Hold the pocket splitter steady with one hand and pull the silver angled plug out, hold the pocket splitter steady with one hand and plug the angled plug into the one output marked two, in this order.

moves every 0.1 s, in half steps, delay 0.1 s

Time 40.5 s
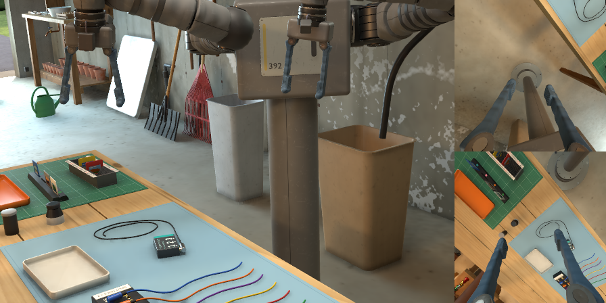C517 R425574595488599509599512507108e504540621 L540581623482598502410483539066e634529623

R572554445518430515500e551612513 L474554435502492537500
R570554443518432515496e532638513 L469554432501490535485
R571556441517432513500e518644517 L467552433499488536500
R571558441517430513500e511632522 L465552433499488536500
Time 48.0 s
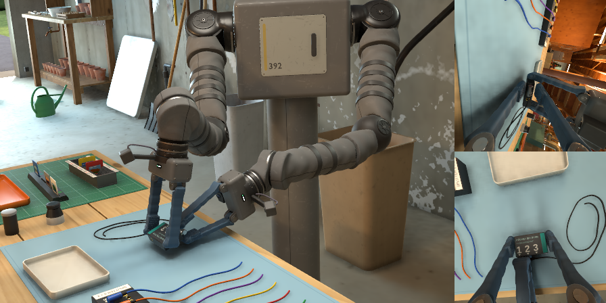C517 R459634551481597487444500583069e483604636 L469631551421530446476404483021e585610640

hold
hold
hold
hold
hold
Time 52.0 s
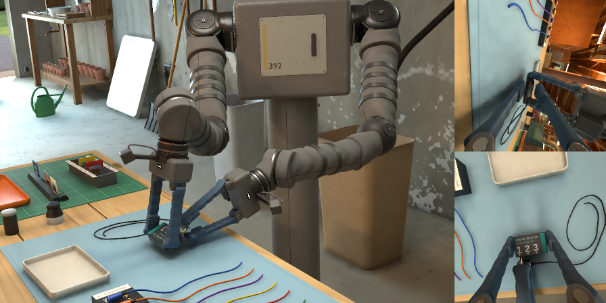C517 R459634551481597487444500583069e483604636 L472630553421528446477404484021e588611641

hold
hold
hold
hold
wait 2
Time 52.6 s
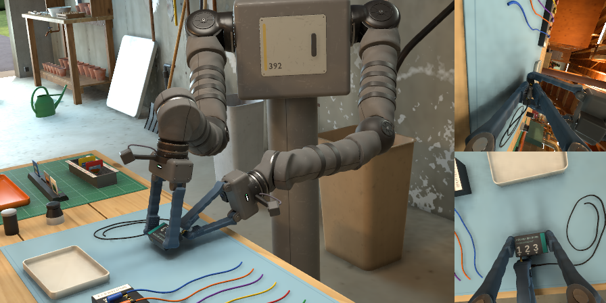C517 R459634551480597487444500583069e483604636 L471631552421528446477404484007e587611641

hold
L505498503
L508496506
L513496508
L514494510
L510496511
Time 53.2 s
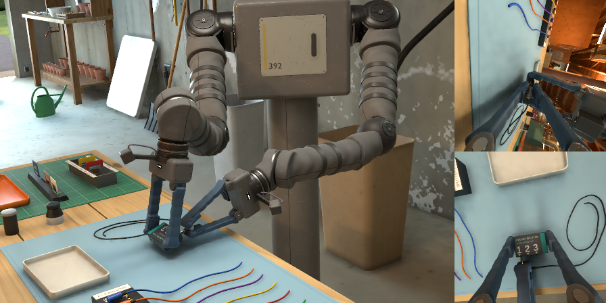C517 R459634551481597487444500583069e483604636 L473630553421528446477404484007e589612642

L503496516
L494498519
L487498519
L482500514
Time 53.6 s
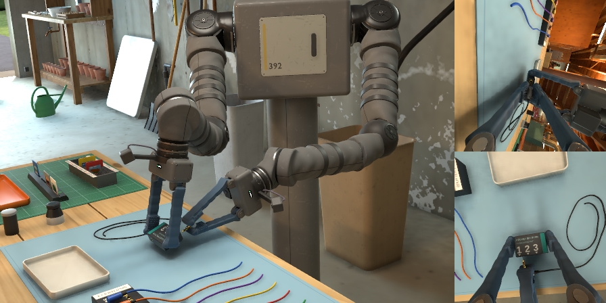C517 R459634551481597487444500583069e483604636 L472630556421528446477404484007e589614643

L482502510
hold
L492502502
hold
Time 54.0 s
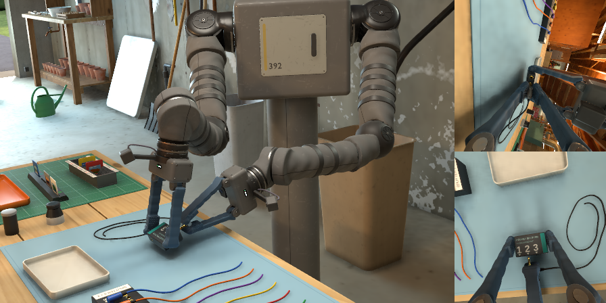C517 R459634551481597487444500583069e483604636 L470630557421528446477404484007e587614644

hold
hold
L500500500
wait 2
L499500498
L497502497
L492504494
L489504493
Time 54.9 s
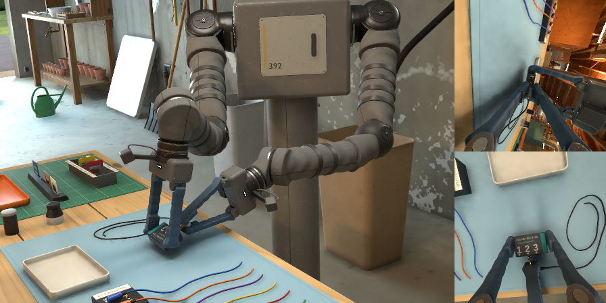C517 R459634551481597487444500583069e483604636 L470630557421528446477404484007e587614644

L487504492
L489504491
L489504493
L491504492
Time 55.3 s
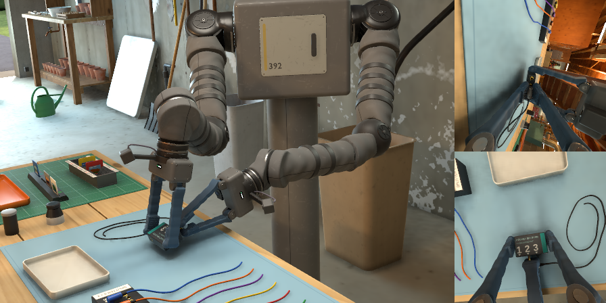C517 R459634551480597487444500583069e483604636 L468631556421528446477404484007e585613643

hold
L494502494
hold
hold
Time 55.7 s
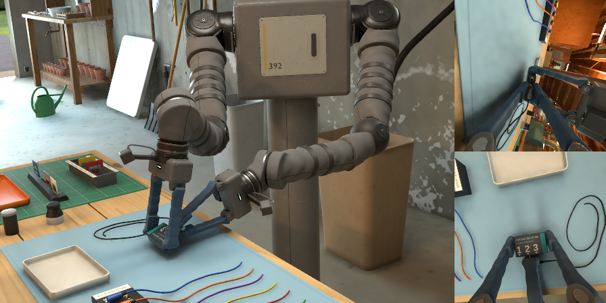C517 R459634551480597487444500583069e483604636 L467631555421528446477404484007e584612643

hold
hold
L499500498500500500514
hold
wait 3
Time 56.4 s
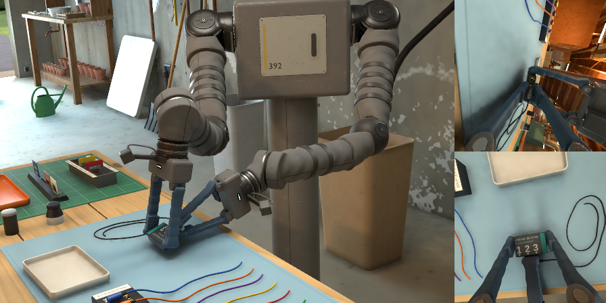C517 R459634551480597487444500583069e483604636 L467631555421528446477404484009e584612643

hold
L506498504
L514496510
L522494516
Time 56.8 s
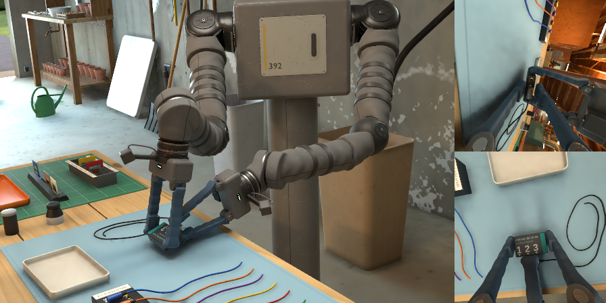C517 R459634551481597487444500583069e483604636 L467631555421528446477404484021e584612643

L525492517
L521492514
hold
hold
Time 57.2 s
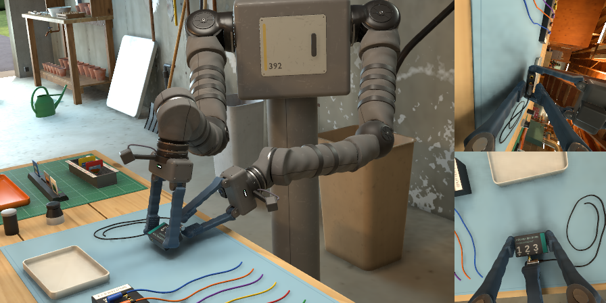C517 R459634551481597487444500583069e483604636 L471630557421528446477404484021e587614644

hold
L502500499500500500479
hold
hold
hold
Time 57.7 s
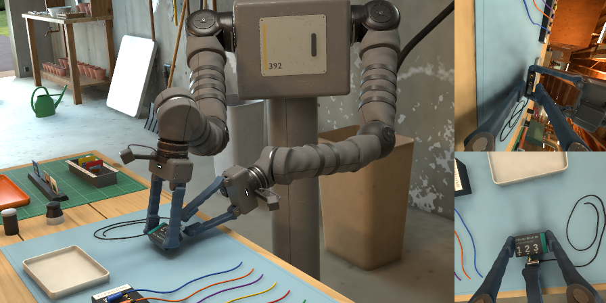C517 R459634551481597487444500583069e483604636 L471630557421528446477404484010e588615645

hold
hold
L497500499
L490502495
L484504490
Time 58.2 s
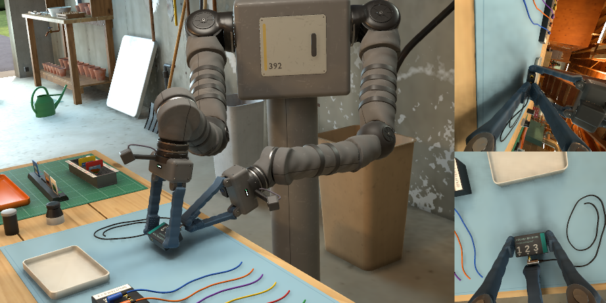C517 R459634551481597487444500583069e483604636 L471630557421528446477404484000e588615644

L481506487
L481508487
L480508485
L480508485
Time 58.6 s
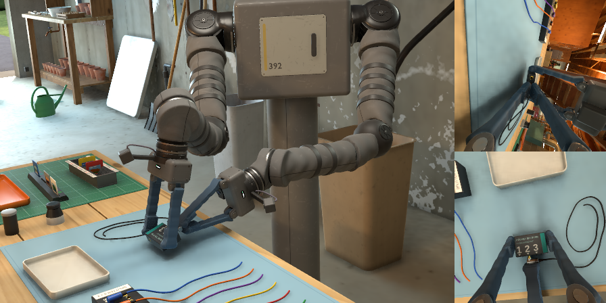C517 R458634551479597487445500583069e483604635 L469631556421528446477404484000e586613643

L482508485
L489504491
L496502495
L501500497
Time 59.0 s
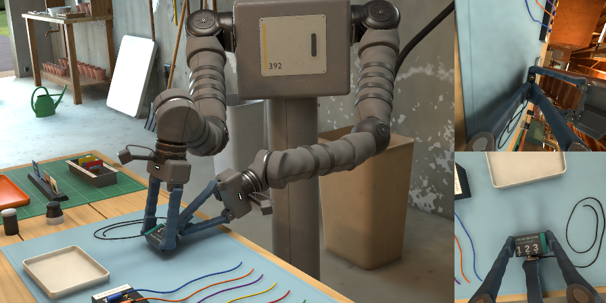C517 R458634551479597487445500584069e483604636 L467631555420528446477404484000e585612643

L505498503
L507498502
hold
hold
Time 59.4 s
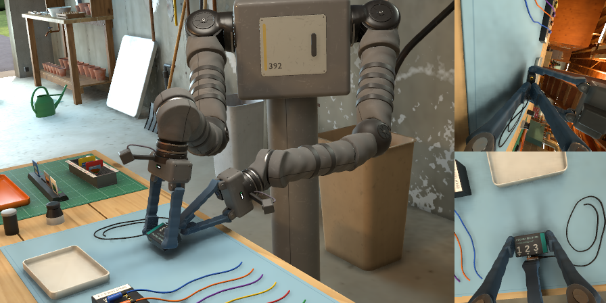C517 R459634551480597487444500583069e483604636 L468631556421528446477404484000e585613643

hold
hold
L516494511
R502500499500502500500 L533488523500500500536
R503502497496512508500 L556480536
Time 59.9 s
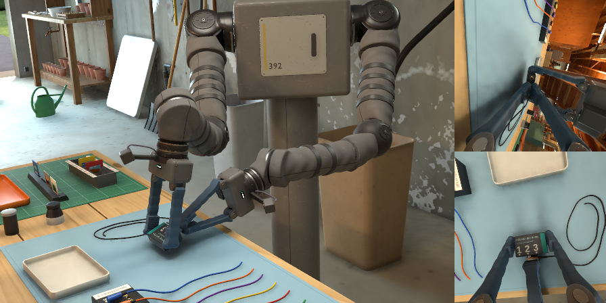C517 R459634551481597487444500583069e483604636 L470630557421528446477404484000e588614644

R503506495491524518500 L571476544501500502540
R504510492489534525500 L581472543500500500540
R502512493487538530500 L589472540500500500540
R500514494487540530500 L591472533500500500520
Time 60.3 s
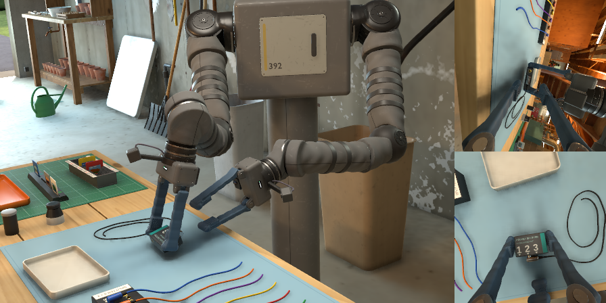C517 R460635550469594486457499590069e487605636 L482626563421529446477404483040e600620648

R499514496486538528500 L591474527
R499514498489530523500 L585476521e581506516
R500512500490522516500 L571480512e567502512
L549486507
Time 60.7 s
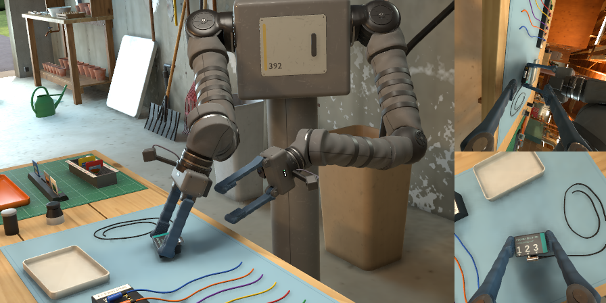C517 R460637550454588487474500597069e491606638 L495622567421528446477404483060e612621651

hold
hold
hold
hold
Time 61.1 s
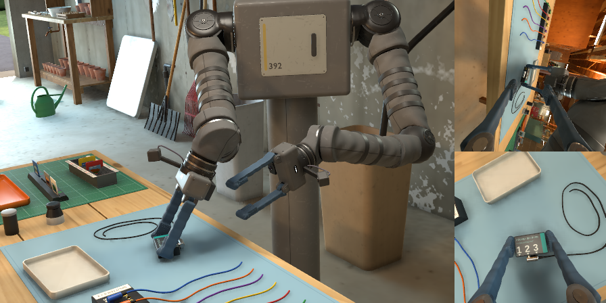C517 R459637550452587488476501597069e491606638 L498622567421528446477404483060e616621651

hold
R500500500500500500500
hold
hold
hold
R500500500500500500531
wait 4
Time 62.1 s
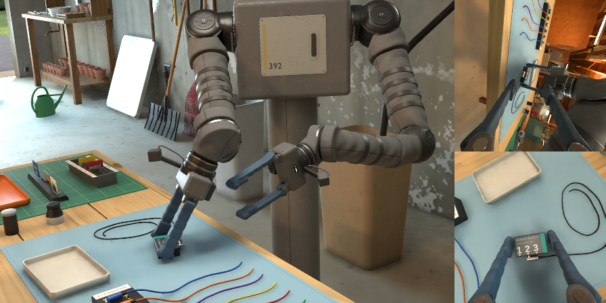C517 R459637550452587488476501597090e491606638 L498622567421528446477404483060e616621651

hold
R505488503
R521460506501500497500
R534428508
R541404510
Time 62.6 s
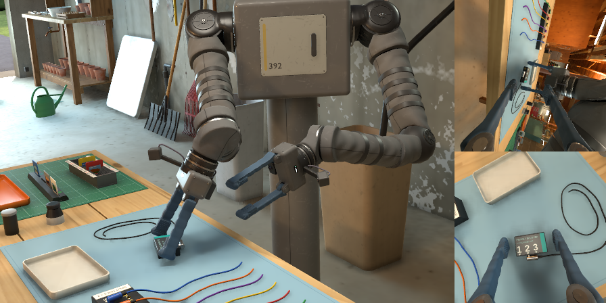C517 R460636550452587488476501597100e492606638 L498622567421528446477404483060e616621651

R539396510
R532398508
R523416507
R514444504
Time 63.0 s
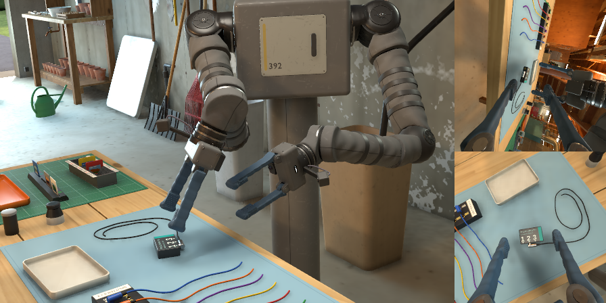C517 R466621552453587487476501597100e497601635 L498622567421528446477404483060e616621651

hold
hold
hold
hold
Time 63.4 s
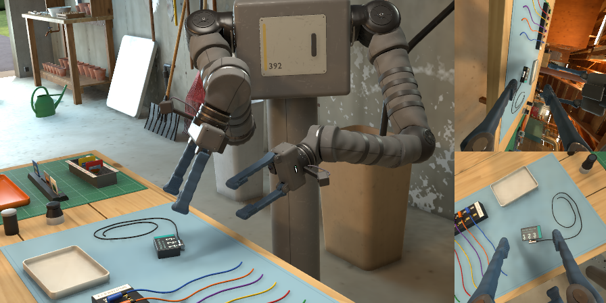C517 R468614552453587488476501597100e500598633 L498622567421528446477404483060e616621651

hold
hold
hold
hold
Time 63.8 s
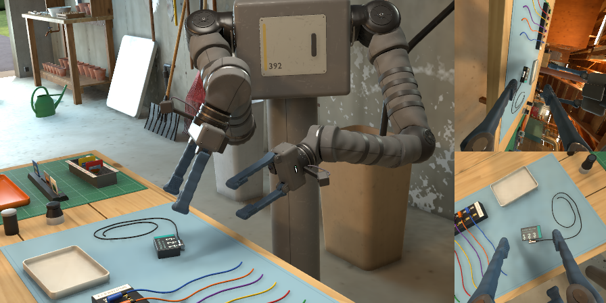C517 R468614552453587488477501597100e500597633 L498622567421528446477404483060e616621651

hold
hold
hold
hold
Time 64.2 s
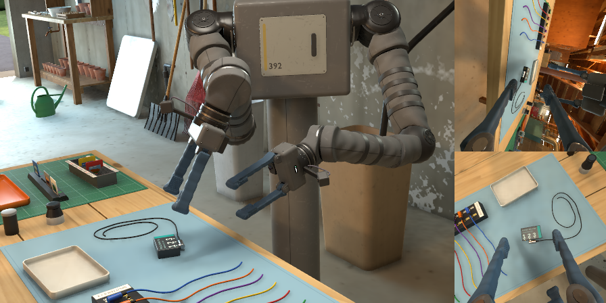C517 R468614552453587488477501597100e500597633 L498622567421528446477404483060e616621651

done
